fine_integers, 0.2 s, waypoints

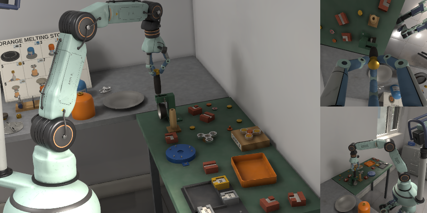R 475 -150 229, 0 0 -100, -41 91 0, 21, tips 0 -19 145, 18 8 146, -15 8 145. Base. Camera -1299 -1098 1050, 79 42 -44, 43 -90 -9
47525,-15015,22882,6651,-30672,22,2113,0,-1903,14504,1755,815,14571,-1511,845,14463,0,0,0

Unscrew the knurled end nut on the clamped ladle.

47496,-14895,23231,13446,-28360,32,652,0,-206,13605,-565,-479,13058,590,-125,13185,-13,-10,-5
